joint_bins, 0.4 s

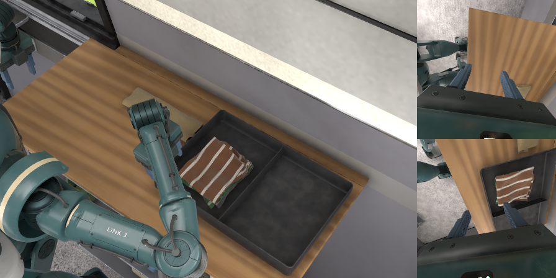R joints 95 80 -75 135 96 -98 -34, 337 -303 206, 19 -1 -98, 98 -3 19, 74. L joints 109 61 -95 131 104 -92 -23, 333 212 188, 1 -1 -100, 100 -6 1, 64. Torso joints 379. Base. Camera -246 -869 1290, 50 38 -78, 60 -80 0

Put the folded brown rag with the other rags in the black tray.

145 119 123 133 165 110 150 180 141 135 140 148 148 118 148 185 128 128 128 128
